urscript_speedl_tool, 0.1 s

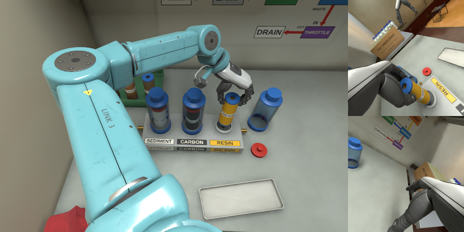R 513 413 138, 0 100 0, 53 0 85, 96, tips 15 -12 123, 21 106 124, 4 106 125. L 160 484 395, 0 100 0, -100 0 5, 36, tips 15 -22 124, 21 -74 125, 3 -74 124. Base. Camera 671, -2 82 58, 100 2 0

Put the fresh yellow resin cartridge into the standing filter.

speedl(in_tool([0.000, 0.000, 0.000, 0.00, 0.00, 0.00]), a=5) # right
rq_move(0) # right
set_thumb([0.000, 0.000, 0.000]) # right
set_index([0.000, 0.000, 0.000]) # right
set_middle([0.000, 0.000, 0.000]) # right
speedl(in_tool([0.004, 0.000, 0.018, 0.00, 0.00, 0.00]), a=5) # left
rq_move(197) # left
set_thumb([0.000, 0.000, 0.000]) # left
set_index([0.000, 0.000, 0.000]) # left
set_middle([0.000, 0.000, 0.000]) # left
set_base([0.000, 0.000, 0.00])
